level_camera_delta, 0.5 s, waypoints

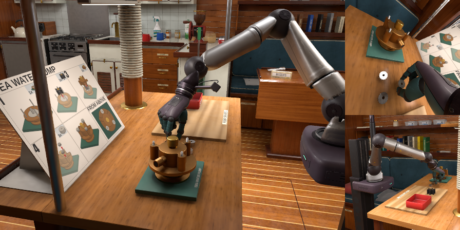R 10 399 832, 0 100 0, -69 0 -72, 9, tips 14 30 124, 15 63 124, 6 45 62, -10 42 56, -22 42 51. Base. Camera 432, 0 36 93, 100 -1 0

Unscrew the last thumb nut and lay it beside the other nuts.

R500515500500500500491t500512497i502488496m500500500r500500500l500500500 B500500500
